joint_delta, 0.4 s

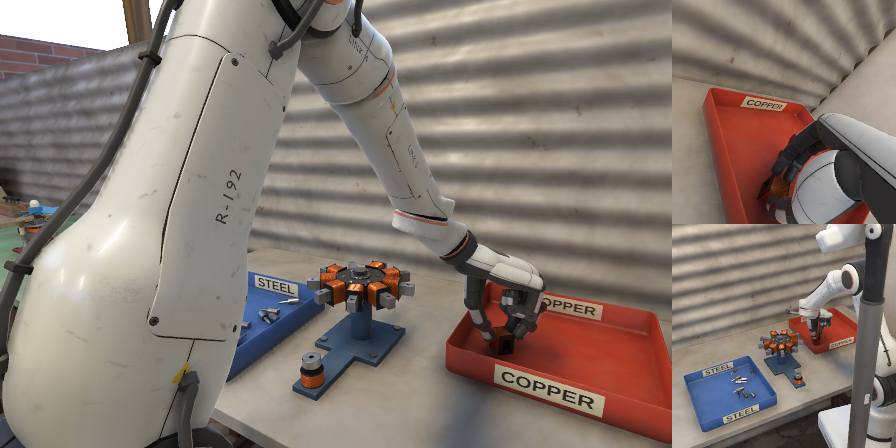R joints -10 22 110 -79 41 93, 697 -8 47, 11 -9 -99, 76 -64 14, 28, tips 21 40 177, 34 89 178, 9 90 178, -14 61 79, -31 60 72. Torso joints 519. Base. Camera 33 -207 414, 71 66 -24, 67 -74 -3

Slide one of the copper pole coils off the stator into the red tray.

R499501501498500503507t500498500i500505500m500505500r500498503l501498503 B500500500
